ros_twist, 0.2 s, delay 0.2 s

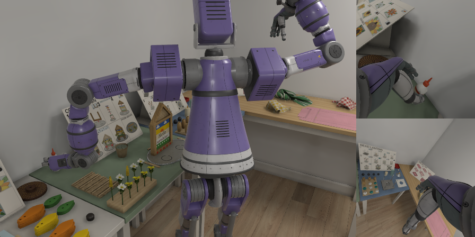R 301 -383 588, 0 0 -100, 100 0 0, 96, tips 15 -12 123, 21 106 124, 4 106 125, -13 107 122. L 197 674 79, 86 32 -39, 35 -93 1, 54, tips 15 -12 124, 23 -81 125, 6 -81 126, -10 -40 66. Base. Camera -1110 312 799, 91 -14 -39, -15 -99 0

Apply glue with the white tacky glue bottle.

right_twist: {linear: {x: 0.000, y: 0.000, z: 0.000}, angular: {x: 0.00, y: 0.00, z: 0.00}}
right_gripper: {position: 0.096}
right_thumb: {thumb_x: 0.000, thumb_y: 0.000, thumb_z: 0.000}
right_index: {index_x: 0.000, index_y: 0.000, index_z: 0.000}
right_middle: {middle_x: 0.000, middle_y: 0.000, middle_z: 0.000}
right_ring: {ring_x: 0.000, ring_y: 0.000, ring_z: 0.000}
left_twist: {linear: {x: 0.000, y: 0.000, z: 0.000}, angular: {x: 0.00, y: 0.00, z: 0.00}}
left_gripper: {position: 0.054}
left_thumb: {thumb_x: 0.000, thumb_y: 0.000, thumb_z: 0.000}
left_index: {index_x: 0.000, index_y: 0.000, index_z: 0.000}
left_middle: {middle_x: 0.000, middle_y: 0.000, middle_z: 0.000}
left_ring: {ring_x: 0.000, ring_y: 0.000, ring_z: 0.000}
cmd_vel: {linear: {x: 0.000, y: 0.000}, angular: {z: 0.00}}
